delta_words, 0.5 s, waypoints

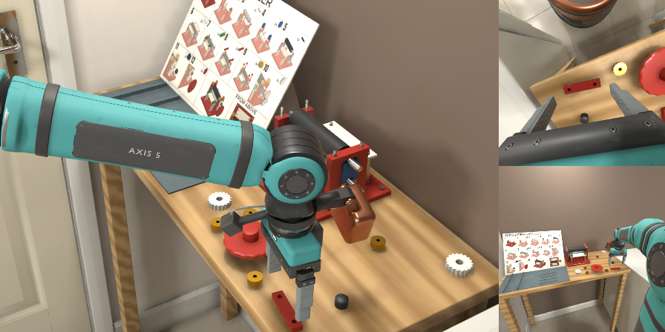R 56 787 815, 0 100 0, -35 0 94, 98. Base. Camera 837, 0 57 82, 100 0 0

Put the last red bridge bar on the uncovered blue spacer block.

R down 40 tipaway 0 B500500500
